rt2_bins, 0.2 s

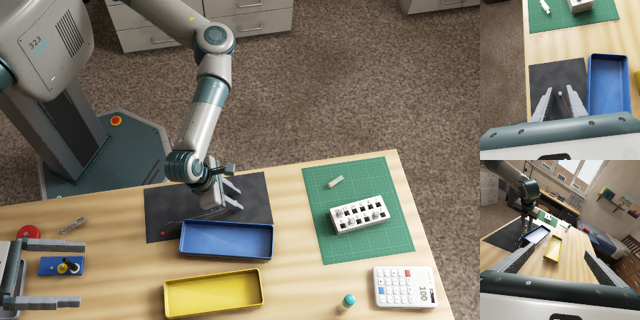R 501 -462 216, 81 49 -33, 58 -74 34, 128. L 678 -91 18, 34 25 -90, 59 -81 0, 35. Camera 963 -528 1221, -24 40 -88, 89 46 -4

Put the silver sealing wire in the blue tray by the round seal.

0 128 128 128 128 128 128 0 128 128 128 128 128 128 253
